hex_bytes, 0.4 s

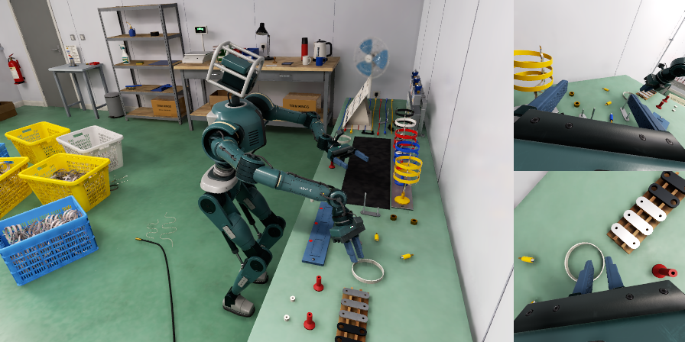R 287 801 855, 29 87 -40, -81 0 -59, 22. L 385 675 1294, 50 9 -86, -87 -1 -50, 110. Base. Camera 887, -3 47 88, 100 6 0

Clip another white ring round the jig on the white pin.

80285483E7EE7FF809CC0800800800800800800000800800800
